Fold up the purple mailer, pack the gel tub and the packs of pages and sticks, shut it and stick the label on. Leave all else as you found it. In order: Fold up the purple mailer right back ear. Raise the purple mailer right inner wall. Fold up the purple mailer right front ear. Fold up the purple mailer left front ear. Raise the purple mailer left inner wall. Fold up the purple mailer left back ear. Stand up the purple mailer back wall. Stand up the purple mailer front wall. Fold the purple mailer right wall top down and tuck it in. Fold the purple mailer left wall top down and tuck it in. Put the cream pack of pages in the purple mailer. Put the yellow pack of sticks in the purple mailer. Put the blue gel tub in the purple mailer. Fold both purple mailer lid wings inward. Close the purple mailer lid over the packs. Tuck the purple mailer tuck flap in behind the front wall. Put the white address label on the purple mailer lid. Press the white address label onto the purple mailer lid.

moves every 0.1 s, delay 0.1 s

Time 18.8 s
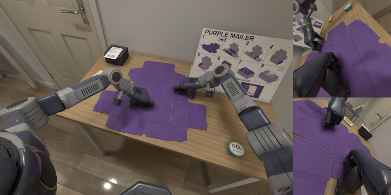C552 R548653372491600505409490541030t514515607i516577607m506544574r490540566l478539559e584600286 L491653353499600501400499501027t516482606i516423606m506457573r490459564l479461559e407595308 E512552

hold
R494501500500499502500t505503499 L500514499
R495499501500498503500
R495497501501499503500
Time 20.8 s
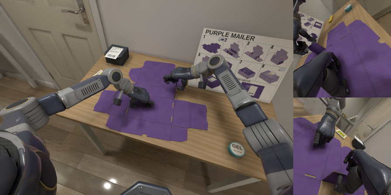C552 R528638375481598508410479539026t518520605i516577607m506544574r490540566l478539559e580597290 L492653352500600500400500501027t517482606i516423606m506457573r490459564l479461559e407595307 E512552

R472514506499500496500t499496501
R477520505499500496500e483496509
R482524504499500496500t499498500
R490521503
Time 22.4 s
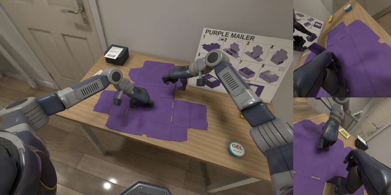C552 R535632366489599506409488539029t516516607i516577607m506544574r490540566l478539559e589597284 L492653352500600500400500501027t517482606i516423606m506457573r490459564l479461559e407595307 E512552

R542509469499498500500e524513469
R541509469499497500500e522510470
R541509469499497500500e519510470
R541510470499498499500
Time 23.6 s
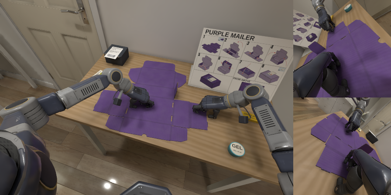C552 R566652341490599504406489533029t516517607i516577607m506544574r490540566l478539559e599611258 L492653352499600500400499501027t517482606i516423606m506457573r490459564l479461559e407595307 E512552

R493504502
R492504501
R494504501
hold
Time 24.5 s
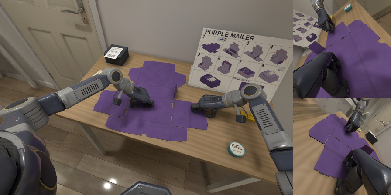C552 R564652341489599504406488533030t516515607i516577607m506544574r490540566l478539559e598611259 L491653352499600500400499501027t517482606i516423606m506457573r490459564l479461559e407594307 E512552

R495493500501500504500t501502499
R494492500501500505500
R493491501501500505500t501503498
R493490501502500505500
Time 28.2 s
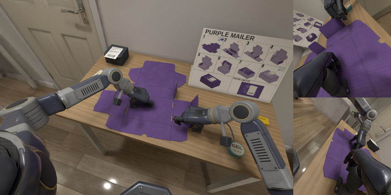C552 R539643318490599505409489540028t516517607i516577607m506544574r490540566l478539559e592622240 L492653353500600501400500501027t517482606i516423606m506457573r490459564l479461559e407595308 E512552

R498523501
R496512501
R495504502
R493503502
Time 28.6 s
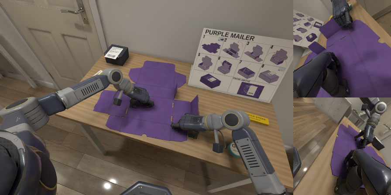C552 R538653317491599505409490540029t516516607i516577607m506544574r490540566l478539559e588625237 L492653353500600501400500501027t517482606i516423606m506457573r490459564l479461559e407595308 E512552

R493503502
R494503502
Rt500502500
hold
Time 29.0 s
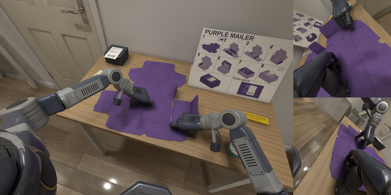C552 R536652318491600504409490540031t516515607i516577607m506544574r490540566l478539559e587625239 L491653353499600501400499501027t517482606i516423606m506457573r490459564l479461559e407595308 E512552

hold
R496501501500500502500t501503499
R496499501500500503500
R496497502501500504500t501504499
R495495501t501504498
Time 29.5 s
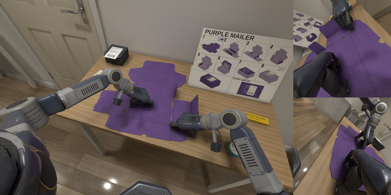C552 R536652318489599505409488540031t516514608i516577607m506544574r490540566l478539559e587625238 L491653353499600501400499501027t517482606i516423606m506457573r490459564l479461559e407595307 E512552

R495494501501500504500t500505498
R494493501502500505500t500505497
R493492501502500505500t500506497
R492490502502500505500
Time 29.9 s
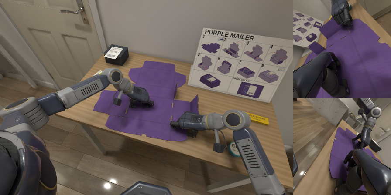C552 R536649318485599508410483540031t516514608i516577607m506544574r490540566l478539559e586626237 L491653353499600501400499501027t517482606i516424606m506457573r490459564l479461559e406595308 E512552

R491490502501500505500
R489489502501500506500t499506496
R487489502502500506500t499506496
R484488503502500505500t499506497e500500502
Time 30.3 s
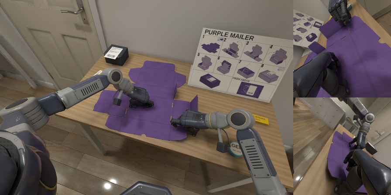C552 R534644318478597510411475539027t516518606i516577607m506544574r490540566l478539559e585626236 L491653353499600501400499501027t516482606i516424606m506457573r490459564l479461559e406595308 E512552

R487487503501500502500t500498501
R487487503t500495502
R482488504499500499500
R476490506498500497500
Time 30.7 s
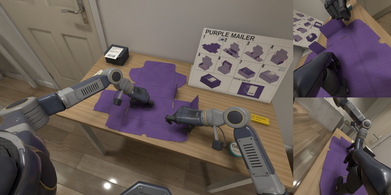C552 R528639319475596511412473538027t516518606i516577607m506544574r490540566l478539559e586625239 L492653353500600501400500501026t516481606i516423606m506457573r490459564l479461559e407595307 E512552

R471495507498500496500
R469501507499500496500
R470509507499500496500
R472517506499500496500
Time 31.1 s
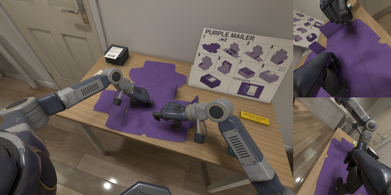C552 R515638322481598508410480539029t516517607i516577607m506544574r490540566l478539559e588622250 L492653352500600501400500501026t516481606i516423606m506457573r490459564l479461559e407595307 E512552

R477522505499501496500
R483524504498501497500
R490521502499500498500e496500504
R495515501
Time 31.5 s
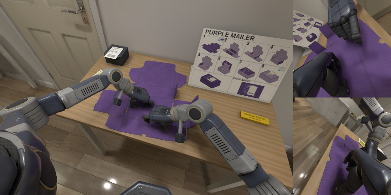C552 R506648324487599505409486540029t516517607i516577607m506544574r490540566l478539559e584622256 L492653352500600501400500501026t516481606i516423606m506457573r490459564l479461559e407595307 E512552

R498508501
hold
hold
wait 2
R505488500
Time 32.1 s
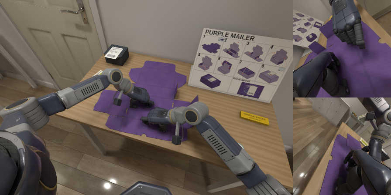C552 R505650324487599506409486540029t516517607i516577607m506544574r490540566l478539559e584623256 L492653352500600501400500501026t516481606i516423606m506457573r490459564l479461559e407595307 E512552

R510475499
R514468498
R518467497
R528477495
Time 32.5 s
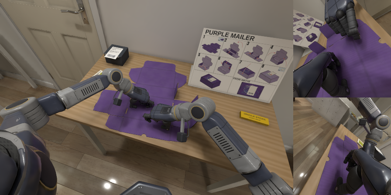C552 R509641323487599506409486540029t516517607i516577607m506544574r490540566l478539559e586621257 L492653352500600501400500501026t516481606i516423606m506457573r490459564l479461559e407595307 E512552

R539491493499500499500
R545501492499500498500e513500476
R545508492499500498500e511501474
R542515493
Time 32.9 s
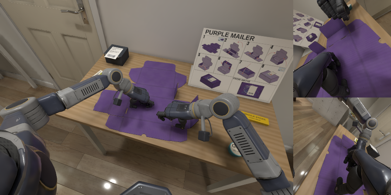C552 R524635320489599506409487540029t516517607i516577607m506544574r490540566l478539559e592620251 L492653352500600501400500501026t516481606i516423606m506457573r490459564l479461559e407595307 E512552

R535522494498499499500
R521530497
R507534500499500499500
R499528501
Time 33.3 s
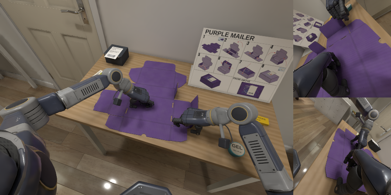C552 R539644317490599504409489540029t516517607i516577607m506544574r490540566l478539559e591622240 L492653353500600501400500501026t516481606i516424606m506457573r490459564l479461559e407595307 E512552

R497520501
R496511501
R495503502
R493503502
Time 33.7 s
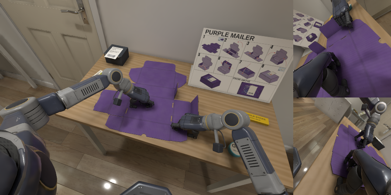C552 R538653317491599504409490540029t516517607i516577607m506544574r490540566l478539559e588625237 L492653353500600501400500501026t516481606i516423606m506457573r490459564l479461559e407595308 E512552

R493503502
R495503502
hold
hold
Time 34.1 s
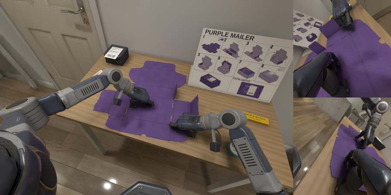C552 R536653318491600504409490540030t515516607i516577607m506544574r490540566l478539559e587625239 L492653353499600501400499501026t516482606i516424606m506457573r490459564l479461559e407595308 E512552

R496501501500500502500t501501500
R496498501501500503500
R496497501501500503500
R497495501501500503500t501502499
R496493501501500504500e501499498
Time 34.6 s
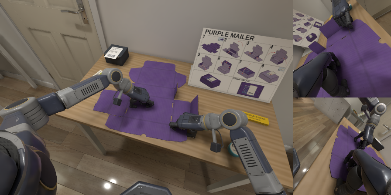C552 R536652318489599505409488540030t516515608i516577607m506544574r490540566l478539559e586625237 L491653353499600501400499501026t516482606i516424606m506457573r490459564l479461559e407595307 E512552

R496493501502500505500t501503499
R495492501502500505500
R494491501502500505500t501503498
R493490501501500505500t500504498
